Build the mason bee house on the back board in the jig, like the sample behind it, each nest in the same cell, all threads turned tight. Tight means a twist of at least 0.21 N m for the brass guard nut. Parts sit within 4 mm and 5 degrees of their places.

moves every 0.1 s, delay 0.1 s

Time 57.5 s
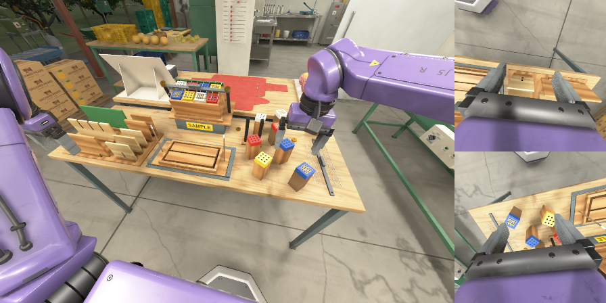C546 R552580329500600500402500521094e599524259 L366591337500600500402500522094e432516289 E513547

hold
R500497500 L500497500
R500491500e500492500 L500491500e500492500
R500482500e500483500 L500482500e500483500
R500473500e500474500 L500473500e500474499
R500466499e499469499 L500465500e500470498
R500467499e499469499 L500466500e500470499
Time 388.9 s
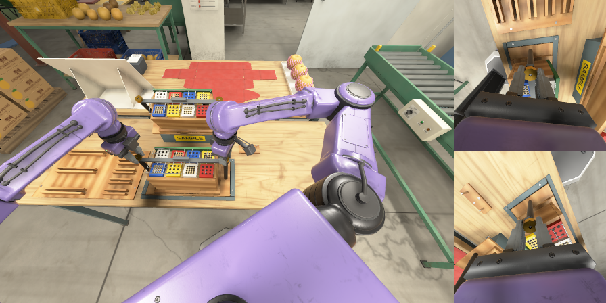C556 R500624322500600501443501418025e583567335 L418623323500600500547500588025e387572245 E469557

R500499500499551500500 L499500500500546500500
R500499500500540500500 L499500500500538500500e501510501
R500499500500536500500 L499500500500535500500
R500499500500534500500 L499500500500534500500
R500499500500534500500 L500500500500533500500
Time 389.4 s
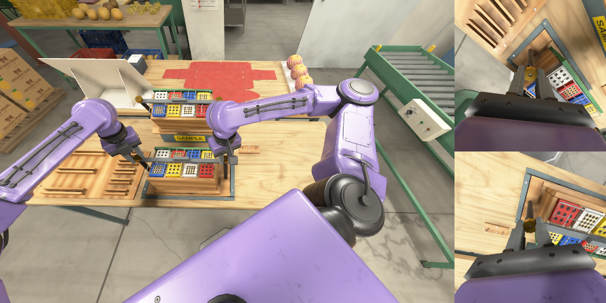C556 R500624322500600500409500460025e583565334 L418623323500600500584500555025e387576245 E469557

R500499500500534500500 L500500500500533500500e501509500
R500499500500533500500 L500500500500532500500
R500499499500525500500 L500500500500525500500
hold
R500499499
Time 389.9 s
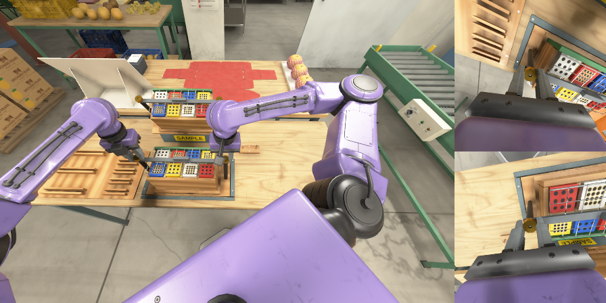C556 R500623322500600500400500500027e583563334 L418623323500600500598500517026e388578245 E469557

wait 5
R500498499 L500500499
hold
hold
hold
R500498499500509500500 L500500499500509500500
R500498499500518500500e500499500 L500500499500518500500e501508500
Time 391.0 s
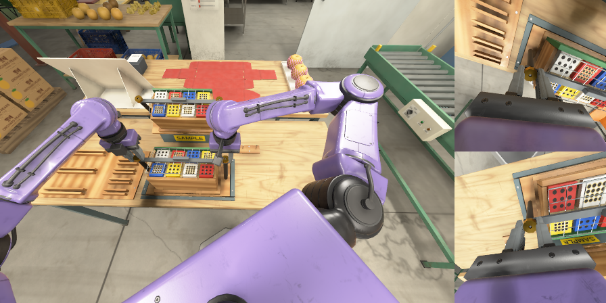C556 R500623322500600500400500501027e583562334 L418623323500600500599500516026e388578245 E469557

R500498499500526500500 L500500499500526500500
R500498500500528500500 L500500499500529500500
R500498500500521500500 L500500499500522500500
hold
hold
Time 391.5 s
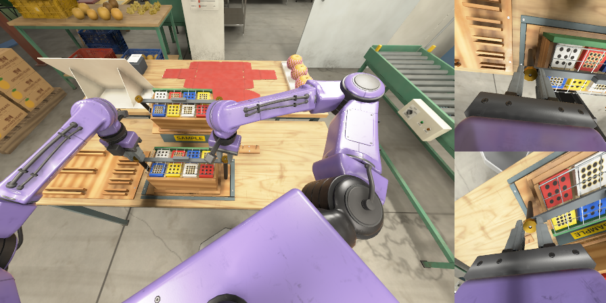C556 R500623322500600500404500528027e583562334 L418623323500600500599500488027e388581245 E469557

hold
hold
R500499500500500500512 L500500500500501500511
hold
hold
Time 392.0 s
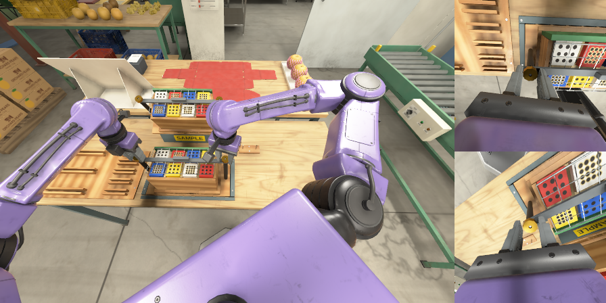C556 R500623322500600500405500532038e583561334 L418623323500600500599500484038e388581246 E469557

hold
R500499500 L500499500
R501492499 L500493500
R501483499 L500483499
R504469499e505491496 L499468496
R509457498 L497456491e495476496
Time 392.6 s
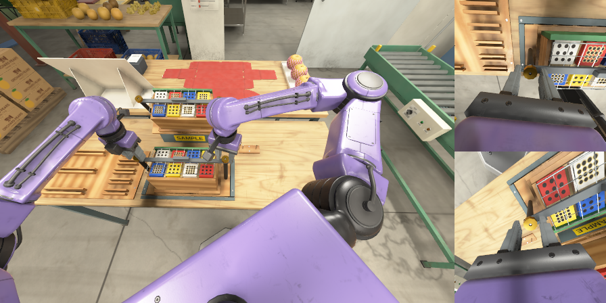C556 R501619322500600500405500532038e584559333 L418619323500600500599500483038e388579246 E469557

R519448496 L493448481e490472488
R529446494500500500532 L490446472500500500532
R538448493 L487448463
R543454492 L486453459
R540462492 L487462462
